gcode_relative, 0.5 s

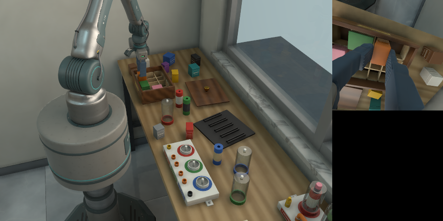R 237 464 105, -2 5 -100, -22 97 5, 30. Base. Camera 249 -1014 1000, 6 78 -62, 100 -9 -1

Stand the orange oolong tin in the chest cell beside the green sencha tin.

G91 G1 X-0.5 Y0.4 Z-17.5 A-0.1 B0.1 C0.0 S45.0
